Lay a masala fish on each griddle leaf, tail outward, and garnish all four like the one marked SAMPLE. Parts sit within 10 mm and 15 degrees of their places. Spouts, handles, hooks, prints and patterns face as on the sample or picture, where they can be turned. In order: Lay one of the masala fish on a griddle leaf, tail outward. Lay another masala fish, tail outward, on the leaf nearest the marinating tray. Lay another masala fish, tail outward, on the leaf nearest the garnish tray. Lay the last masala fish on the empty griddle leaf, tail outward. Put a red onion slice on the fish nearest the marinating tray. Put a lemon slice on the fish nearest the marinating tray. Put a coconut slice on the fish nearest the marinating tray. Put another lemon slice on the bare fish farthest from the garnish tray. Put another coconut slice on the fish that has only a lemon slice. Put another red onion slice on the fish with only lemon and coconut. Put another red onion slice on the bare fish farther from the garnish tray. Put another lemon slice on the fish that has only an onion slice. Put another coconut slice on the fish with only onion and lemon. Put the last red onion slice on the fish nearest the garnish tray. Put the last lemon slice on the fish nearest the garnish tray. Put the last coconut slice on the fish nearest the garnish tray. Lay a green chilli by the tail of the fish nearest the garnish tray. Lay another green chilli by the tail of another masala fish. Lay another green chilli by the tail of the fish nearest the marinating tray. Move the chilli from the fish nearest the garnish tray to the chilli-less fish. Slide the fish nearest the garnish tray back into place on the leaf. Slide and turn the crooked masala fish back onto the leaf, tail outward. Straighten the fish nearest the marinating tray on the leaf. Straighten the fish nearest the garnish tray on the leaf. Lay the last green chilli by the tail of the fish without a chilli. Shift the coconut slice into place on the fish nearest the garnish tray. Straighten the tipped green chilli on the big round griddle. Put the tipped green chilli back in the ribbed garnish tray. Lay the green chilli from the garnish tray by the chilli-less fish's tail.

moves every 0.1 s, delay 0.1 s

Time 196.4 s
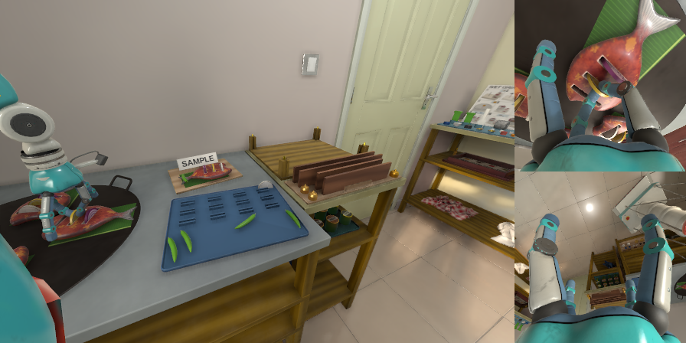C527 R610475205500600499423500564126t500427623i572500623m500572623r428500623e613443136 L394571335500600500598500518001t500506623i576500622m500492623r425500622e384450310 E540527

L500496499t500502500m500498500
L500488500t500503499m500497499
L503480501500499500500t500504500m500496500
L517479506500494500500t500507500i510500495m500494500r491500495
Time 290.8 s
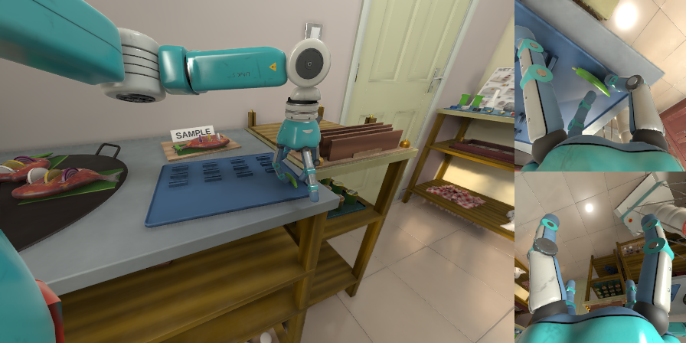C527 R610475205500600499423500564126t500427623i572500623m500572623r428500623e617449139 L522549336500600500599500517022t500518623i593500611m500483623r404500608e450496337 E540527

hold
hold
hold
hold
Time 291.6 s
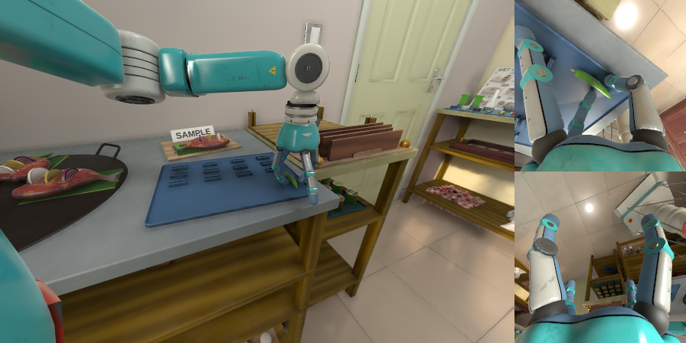C527 R610475205500600499423500564126t500427623i572500623m500572623r428500623e617449139 L522550336500600500599500517022t500518623i593500611m500483623r404500608e450496336 E540527

hold
hold
hold
Lt500499500m500499500
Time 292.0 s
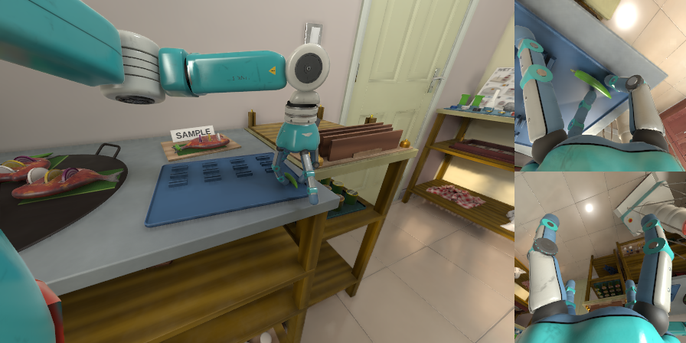C527 R610475205500600499423500564126t500427623i572500623m500572623r428500623e617449139 L522550336500600500599500517022t500518623i593500611m500483623r404500608e450496336 E540527

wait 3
L500499499t500498500m500502500
L500498499t500495500m500505500
hold
Lt500495500m500505500
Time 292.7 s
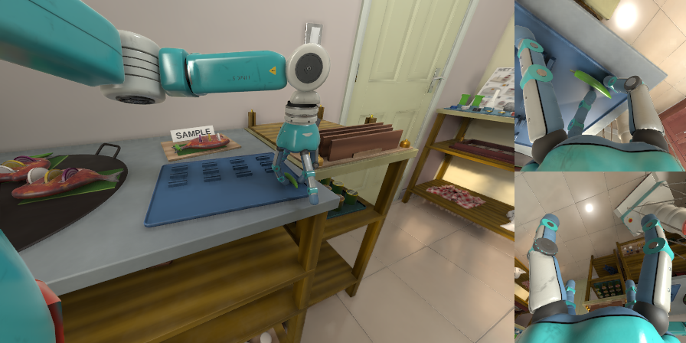C527 R610475205500600499423500564126t500427623i572500623m500572623r428500623e617449139 L522550336500600500599500517018t500515623i593500611m500483623r404500608e450496336 E540527

Lt500495500m500505500
Lt500495500m500505500
L499497500t500495500m500505500
L499494500t500498498i503500497m500505497
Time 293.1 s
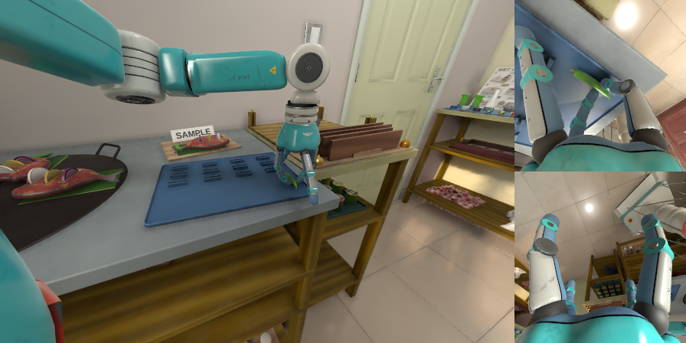C527 R610475205500600499423500564126t500427623i572500623m500572623r428500623e617449139 L522549336500600500599500517008t500509624i593500611m500488624r404500608e450496336 E540527

L500487499t500495496i501500499m500510494r501500502
L498481499t500492494i498500502m500515491r504500503
L488476500i496500503m500512493r505500504
L476475501500499499500t500491495i495500503m500512493r505500504
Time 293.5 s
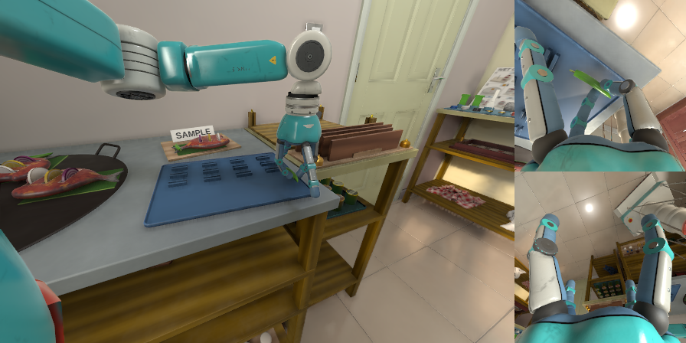C527 R610475205500600499423500564126t500427623i572500623m500572623r428500623e617449139 L521543336500600500599500517005t500509623i591500613m500490623r406500610e448493338 E540527

L460482502500497499500i495500503r505500504
L447492503500496500500i494500504r505500504
L441497503500496501500i494500503r506500504
L440498503500497501500i494500503r506500504
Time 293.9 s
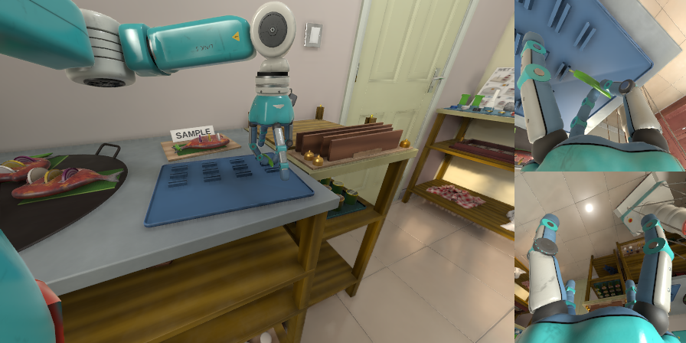C527 R610475205500600499423500564126t500427623i572500623m500572623r428500623e617449139 L506538337501600500598499521005t500509623i586500616m500490623r411500614e433489338 E540527

L441499503500497500500i495500503r506500504
L441499503500496500500i494500503r506500503
L440499503500496500500r506500503
L441499503500497500500r506500503
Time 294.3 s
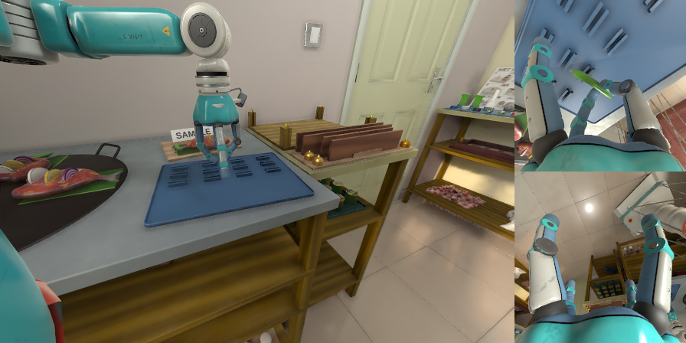C527 R610475205500600499423500564126t500427623i572500623m500572623r428500623e617449139 L479537339500600500597500526005t500509623i579500620m500490623r418500618e407480331 E540527

L441499504500497500500
L441499504500497501500
L441498504500496501500
L441498504500496500500
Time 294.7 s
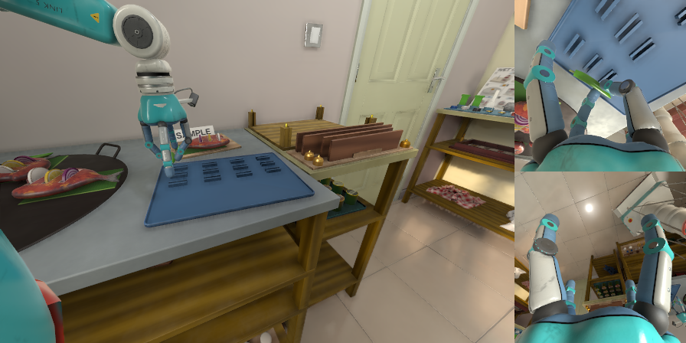C527 R610475205500600499423500564126t500427623i572500623m500572623r428500623e617449139 L450538341500600500595500532005t500509623i576500622m500490623r423500621e388450314 E540527

L440499504500497500500
L442501504500497500500
L455508504501497500500
L469515503501497500500
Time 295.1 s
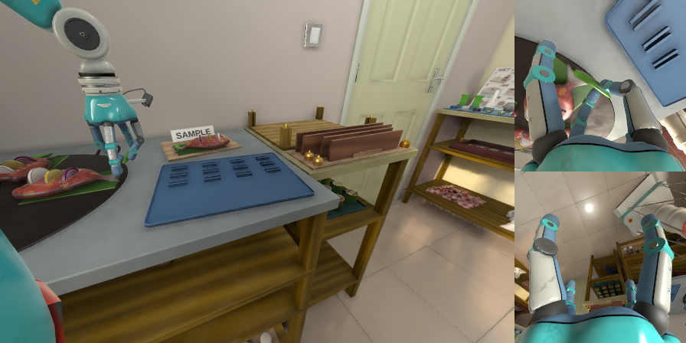C527 R610475205500600499423500564126t500427623i572500623m500572623r428500623e617449139 L424539343500600500593500537005t500509622i576500622m500490623r424500621e390433305 E540527

L484516501
L495514500
L500508499
hold
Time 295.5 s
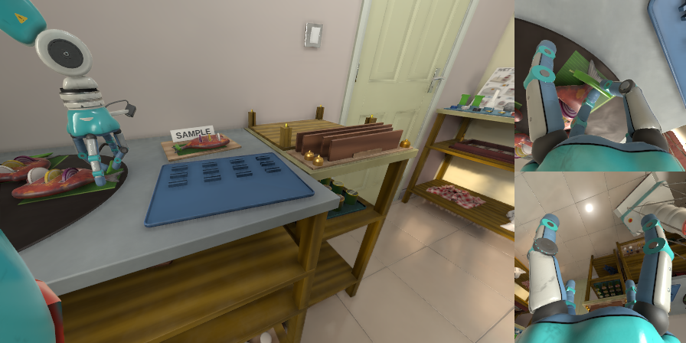C527 R610475205500600499423500564126t500427623i572500623m500572623r428500623e617449139 L419545343501600500592499539005t500509622i576500622m500490623r424500621e389436306 E540527

hold
hold
L500500500
L500501500500499500500
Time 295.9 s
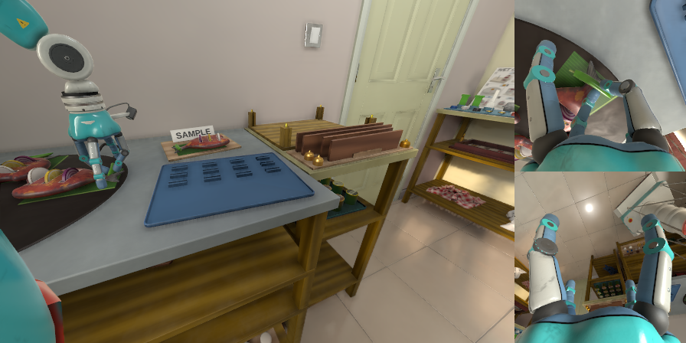C527 R610475205500600499423500564126t500427623i572500623m500572623r428500623e617449139 L419546343500600501592499539005t500509622i576500622m500490623r424500621e389436306 E540527

L500503500
L500504500
L500504500
hold
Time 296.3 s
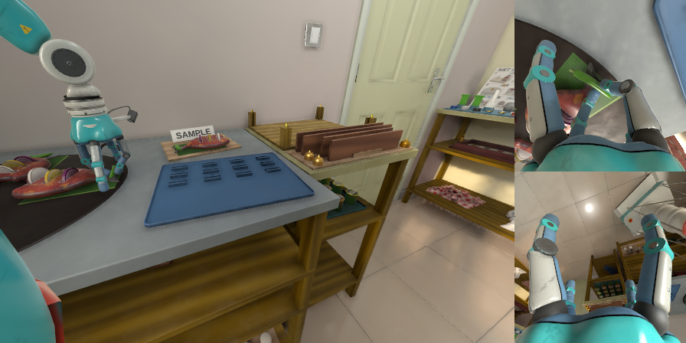C527 R610475205500600499423500564126t500427623i572500623m500572623r428500623e617449139 L419548343500600500592500540005t500509622i576500622m500490623r424500621e389438307 E540527

hold
L500498500t500492496m500510495r501500500
Lt500496498m500505497
L500497500t500501500m500499500r499500500
L500496500t500502500m500498500r499500500
L500490499t500503500m500497500
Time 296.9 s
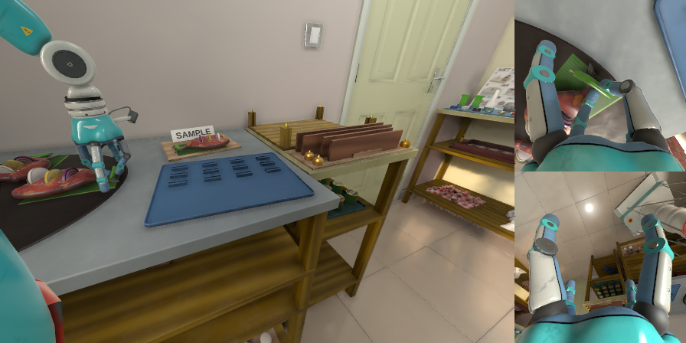C527 R610475205500600499423500564126t500427623i572500623m500572623r428500623e617449139 L419548343500600500592500540007t500509623i576500622m500489623r424500621e389438307 E540527

L498482499499501500500t500503500m500497500
L493474498499502500500
L487471496500503500500t500503500i510500495r491500495
L474479493500505500500i512500494m500499500r488500493
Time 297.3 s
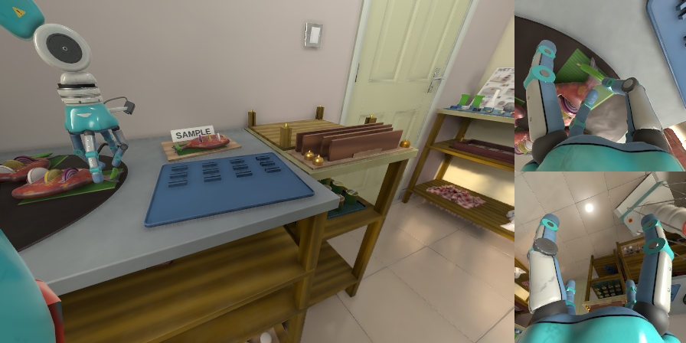C527 R610475205500600499423500564126t500427623i572500623m500572623r428500623e617449139 L417539343500600500593500538014t500513623i576500622m500486623r423500621e391429302 E540527

L462490490500507500500i512500493r487500492
L455497489500507500500i510500493m500499500r489500492
L456499489500507500500r491500493
L459500489500507501500
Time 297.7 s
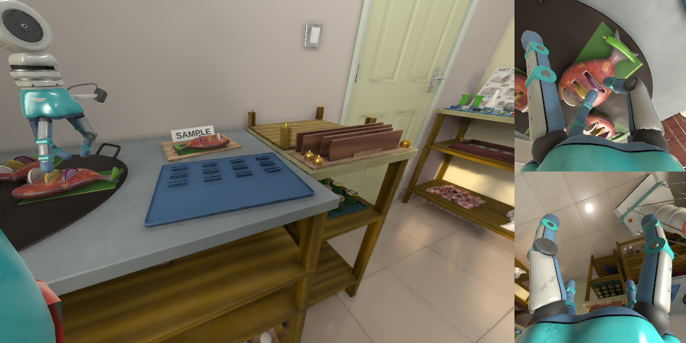C527 R610475205500600499423500564126t500427623i572500623m500572623r428500623e617449139 L403535339500600500595500530016t500515623i588500616m500485623r411500614e391424296 E540527

L464502490500507501500i505500496r496500497
L474504493500505500500
L485505496500503500500r499500499
L493504498i503500497
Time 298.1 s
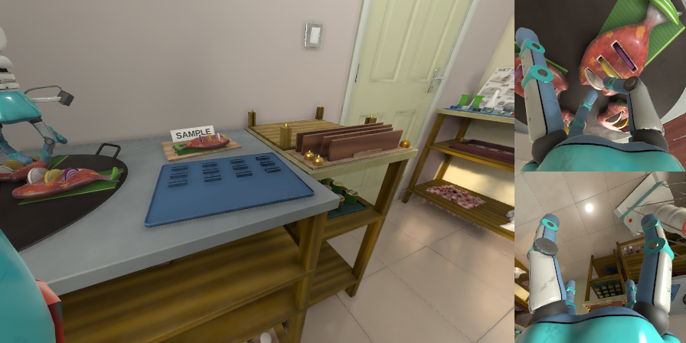C527 R610475205500600499423500564126t500427623i572500623m500572623r428500623e617449139 L388537335500600500598500521017t500515623i592500613m500485623r404500609e388424292 E540527

Li503500497
Li503500497r498500498
hold
L500500500500501500500i505500495
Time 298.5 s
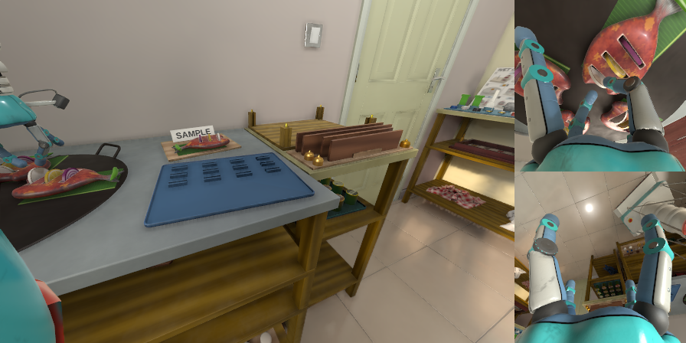C527 R610475205500600499423500564126t500427623i572500623m500572623r428500623e617449139 L386538335500600500598500520017t500515623i592500612m500485623r406500610e387425292 E540527

L499504500
L498509499500501500500i503500497
L499511499i503500497
L500510500
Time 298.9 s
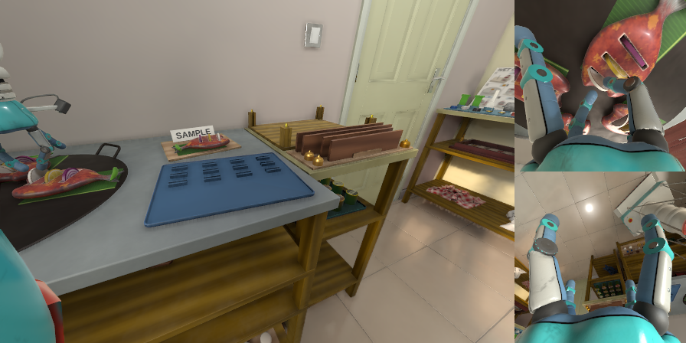C527 R610475205500600499423500564126t500427623i572500623m500572623r428500623e617449139 L386541334500600500598500518017t500515623i592500612m500485623r405500610e387427294 E540527

L500506500
Li505500495
hold
hold
Lt500496500i503500497m500505500r499500499
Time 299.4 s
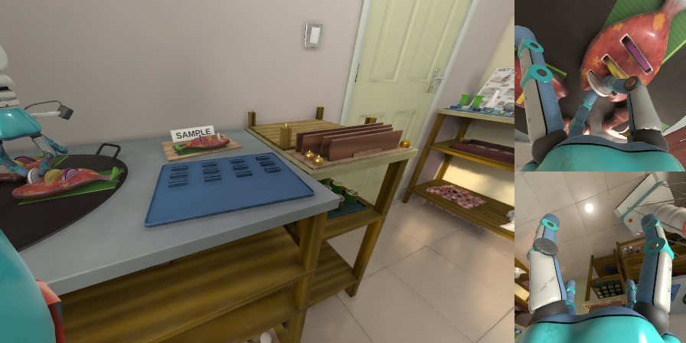C527 R610475205500600499423500564126t500427623i572500623m500572623r428500623e617449139 L386543334500600500598500518017t500515623i593500611m500485623r405500610e387428295 E540527

Li503500497
Lt500496500m500505500
Lt500496500m500505500r498500498
Lt500496500m500505500
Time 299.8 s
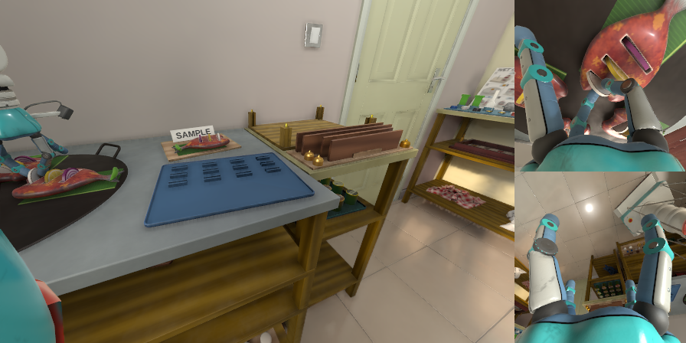C527 R610475205500600499423500564126t500427623i572500623m500572623r428500623e617449139 L386543334500600500598500518007t500510623i593500612m500490623r406500610e387428295 E540527

Lt500496500m500505500
Lt500495500m500506499
Lt500498499m500504498
Lt500495496i502500498m500509494r499500499
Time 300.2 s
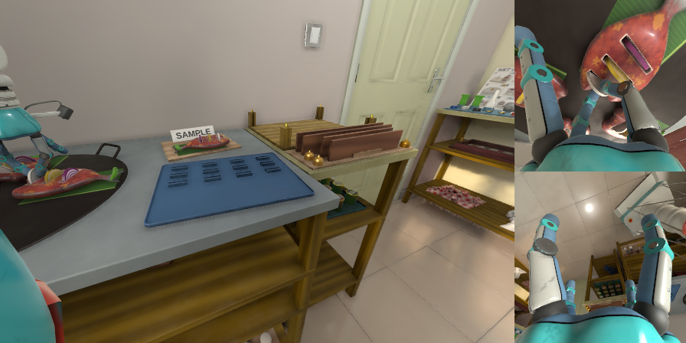C527 R610475205500600499423500564126t500427623i572500623m500572623r428500623e617449139 L386543334500600500598500518002t500507624i593500612m500492624r406500611e387428295 E540527

Lt500492494i499500501m500514491r502500502
Li496500503r505500504
Lt500491495i495500504m500512493r506500505
Li495500503r506500504
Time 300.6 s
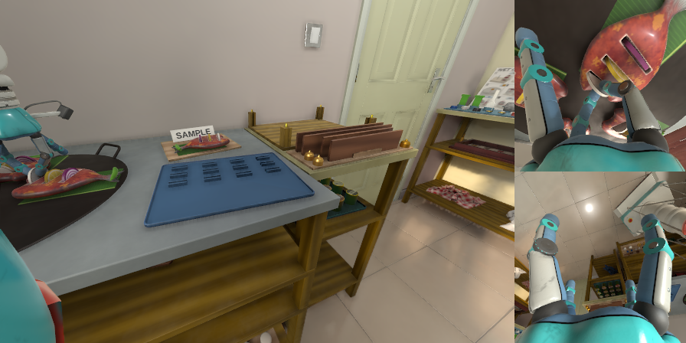C527 R610475205500600499423500564126t500427623i572500623m500572623r428500623e617449139 L386543334500600500598500518000t500507622i590500614m500494623r409500613e387428295 E540527

Li495500503r505500503
L501498499r504500503
L502498498i494500503r505500503
L502498498i494500503r506500503
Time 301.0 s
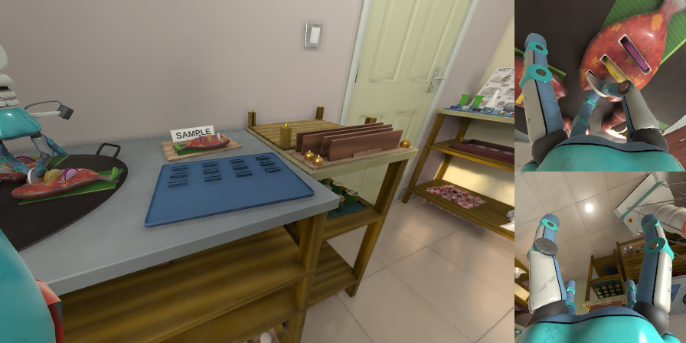C527 R610475205500600499423500564126t500427623i572500623m500572623r428500623e617449139 L386543334500600500598500518000t500507622i584500618m500494623r415500617e387428295 E540527

Li494500503r502500501
Li494500503r503500501
Lr504500502
hold
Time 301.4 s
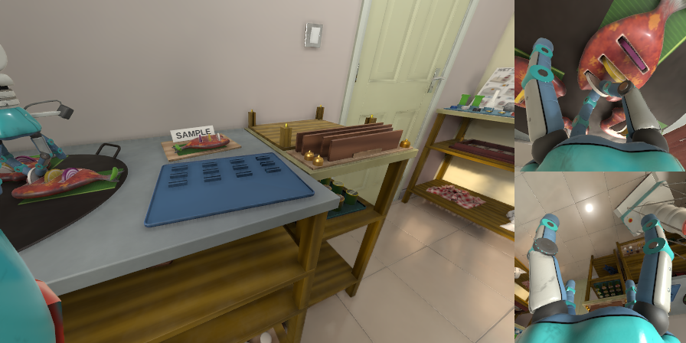C527 R610475205500600499423500564126t500427623i572500623m500572623r428500623e617449139 L386543334500600500598500519000t500507622i578500621m500494623r419500620e387428295 E540527

hold
L501501499r503500501
L501502499
L500502500
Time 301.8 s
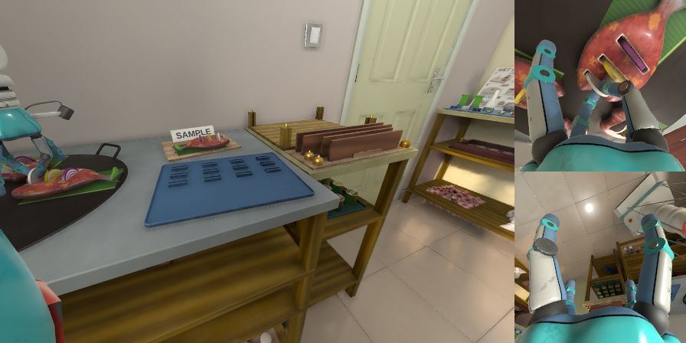C527 R610475205500600499423500564126t500427623i572500623m500572623r428500623e617449139 L387543334500600500598500519000t500507622i576500622m500494623r424500622e387428295 E540527

L500501500
hold
hold
hold
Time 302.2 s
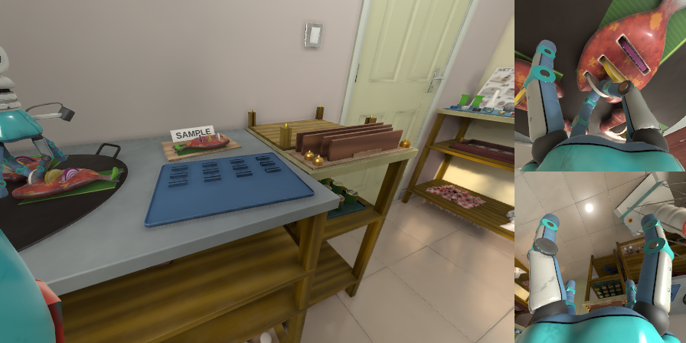C527 R610475205500600499423500564126t500427623i572500623m500572623r428500623e617449139 L387544334500600500598500518000t500507622i576500622m500494623r425500622e387428296 E540527

hold
L500499500t500496498m500506497
L500498500t500501500m500501500
Lt500502500m500498500
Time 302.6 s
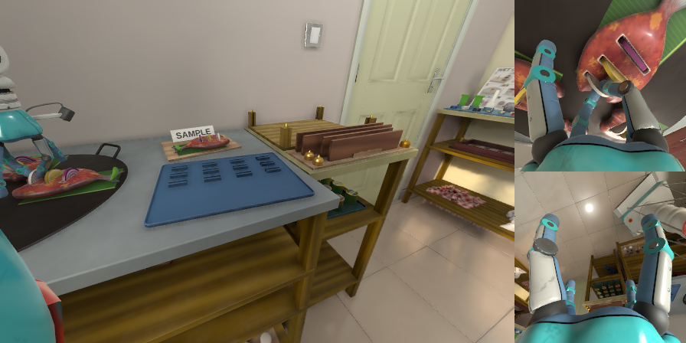C527 R610475205500600499423500564126t500427623i572500623m500572623r428500623e617449139 L387544334500600500598500519001t500508623i576500622m500493623r425500622e387428296 E540527

L500496500t500502500m500497500
L500489500t500503499m500496499
L498482501500499500500t500505500i506500497m500493500r494500497
L492480506500492500500i513500493r487500493
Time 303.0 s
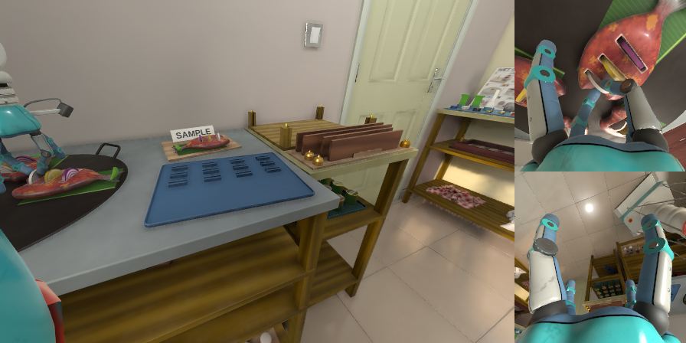C527 R610475205500600499423500564126t500427623i572500623m500572623r428500623e617449139 L386540334500600500598500519008t500511622i576500621m500490622r424500621e387426293 E540527

L485483514500482500500i514500492r486500492
L477490522500473499500t500502500i512500492r487500491
L472496526500467499500i509500493r491500493
L470498528500465500500i507500494r493500495
